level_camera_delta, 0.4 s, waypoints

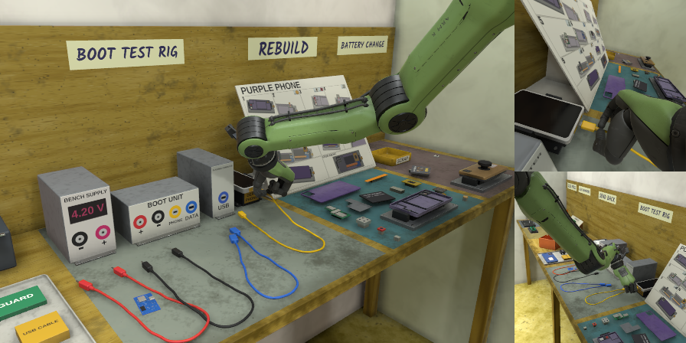R 23 390 972, -24 93 28, 82 4 57, 0, tips 17 37 106, 20 52 108, 6 44 67, -10 42 59. Base. Camera 426, 0 32 95, 100 0 0

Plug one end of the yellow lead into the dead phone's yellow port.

R490498508500499501501t501504498i500496498m500500499r500500501 B500500500
